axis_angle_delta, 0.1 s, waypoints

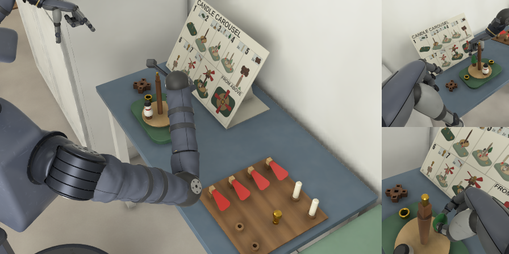R 621 -114 859, 3 42 -91, 100 -1 3, 7, tips 16 32 124, 16 63 125, 7 45 63, -10 43 55, -22 42 51. L 559 212 1029, -15 -40 -90, -74 66 -17, 72, tips 15 12 123, 15 -105 124, 6 -44 74, -10 -40 66, -21 -39 60. Base. Camera -324 -739 1838, 61 36 -71, 50 -87 -1

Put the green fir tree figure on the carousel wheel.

right position: 0.0 0.0 -1.1; gripper: 0.0; thumb: 0.1 1.1 -0.3; index: 0.1 -1.1 -0.3; middle: 0.0 0.0 0.0; ring: 0.0 -0.1 0.0; little: 0.0 0.0 0.0
left position: 0.0 0.0 0.0; gripper: 7.2; thumb: 0.0 0.0 0.0; index: 0.0 0.0 0.1; middle: 0.0 0.0 -0.1; ring: 0.0 -0.1 0.1; little: 0.0 0.0 0.1
base: 0.0 0.0 0.1
